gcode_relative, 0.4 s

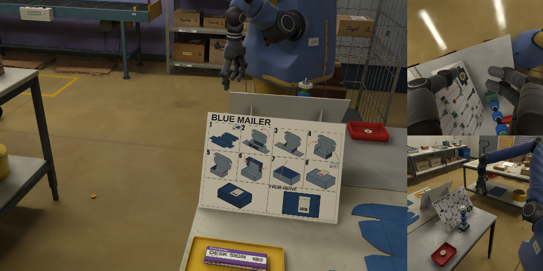R 324 -739 983, 0 1 -100, -41 91 1, 57, tips 0 -47 174, 15 34 161, -15 32 161. Base. Camera 1492 -1712 1529, -72 52 -47, 57 82 2

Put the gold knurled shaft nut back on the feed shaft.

G91 G1 X-51.0 Y-67.5 Z-48.0 A0.0 B0.0 C0.0 S42.5
M100 (thumb) 0.0 5.4 -1.6
M100 (index) 0.0 -1.8 -0.8
M100 (middle) 0.0 -6.0 -0.6
